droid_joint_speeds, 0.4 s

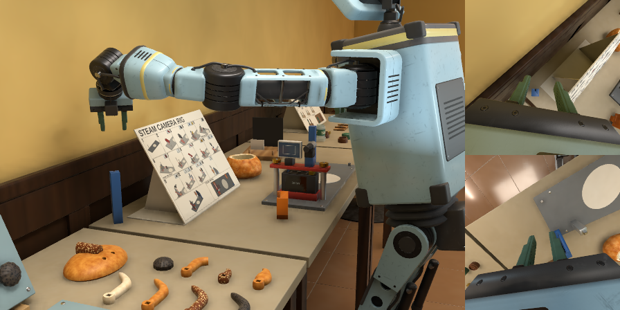R joints 108 77 -92 117 93 -92 -141, 382 -398 1059, 1 1 -100, -1 100 1, 27. L joints 103 55 -76 42 108 -80 -55, 614 527 1129, 43 -38 -82, -66 -75 0, 48. Torso joints 499. Base. Camera -554 1495 1376, 60 -77 -22, -79 -61 -2

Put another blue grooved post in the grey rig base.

[0.00, 0.00, 0.00, 0.00, 0.00, 0.00, 0.00, 0.75, -0.37, 0.03, 0.04, 0.06, 0.09, 0.32, -0.10, 0.57, -0.001, 0.000, 0.000, 0.000]
